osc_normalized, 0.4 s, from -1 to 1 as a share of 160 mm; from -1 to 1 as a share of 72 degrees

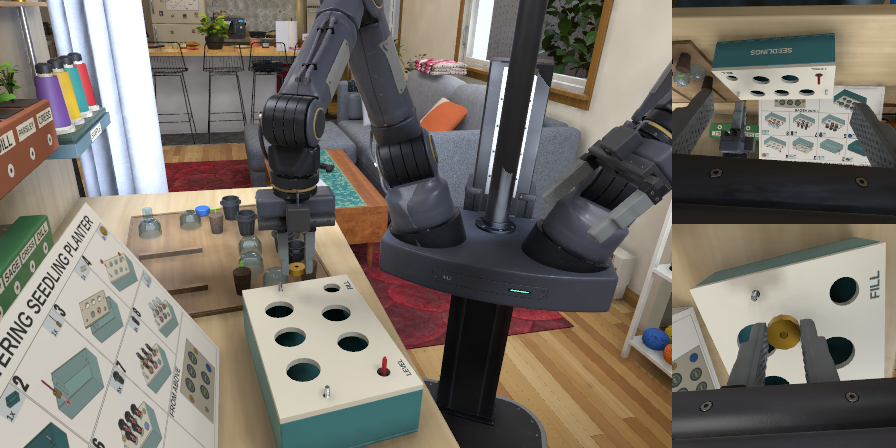R 446 -288 999, -1 0 -100, -50 87 1, 25. L 386 87 1123, 28 -62 -73, 91 40 0, 110. Base. Camera 1045 -21 1364, -86 -29 -41, -33 94 2

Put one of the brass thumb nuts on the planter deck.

[0.454, 0.287, 0.034, -0.003, -0.002, 0.403, 0.72, 0.000, 0.000, 0.000, 0.000, 0.000, 0.000, -1.00, 0.000, 0.000, 0.000]
